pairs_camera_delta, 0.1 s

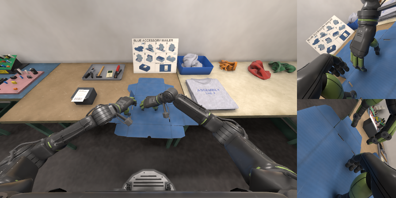R 7 71 699, 0 43 90, -100 -6 3, 70, tips 14 5 124, 20 91 125, 4 89 125, -12 90 122, -27 91 108. L -100 60 613, 13 41 90, -41 85 -33, 50, tips 15 -14 124, 21 -79 125, 4 -80 125, -13 -80 122, -27 -82 109. Base. Head 0 48. Camera 584, 0 -67 -74

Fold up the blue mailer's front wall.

R: position x=+3 y=+7 z=+6 rotation rx=-0.4 ry=+0.5 rz=-0.4 grip=-2 thumb thumb_x=+1 thumb_y=+1 thumb_z=+0 index index_x=+1 index_y=-2 index_z=+0 middle middle_x=+0 middle_y=+0 middle_z=+0 ring ring_x=+0 ring_y=+0 ring_z=+0 little little_x=+0 little_y=+0 little_z=+0 | L: position x=+12 y=+46 z=-25 rotation rx=+5.5 ry=-1.5 rz=-4.7 grip=+1 thumb thumb_x=+0 thumb_y=-1 thumb_z=+0 index index_x=+0 index_y=+0 index_z=+0 middle middle_x=+0 middle_y=+0 middle_z=+0 ring ring_x=+0 ring_y=+0 ring_z=+0 little little_x=+0 little_y=+0 little_z=+0 | base forward=+0 left=+0 turn_left=+0.0
